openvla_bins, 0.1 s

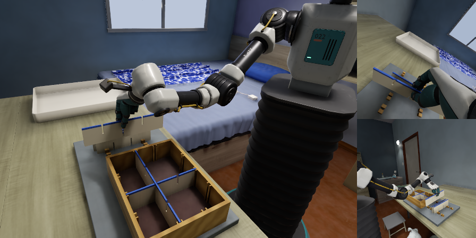R -186 14 708, -23 86 45, -49 -50 71, 0, tips 15 40 124, 24 53 125, 6 54 125, -9 41 57, -21 41 52. Base. Camera 512, 5 -87 -48

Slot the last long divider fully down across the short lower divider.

128 124 126 128 128 128 0 128 128 128 128 128 128 128 128 128 128 128 128 128 128 128 128 128 128
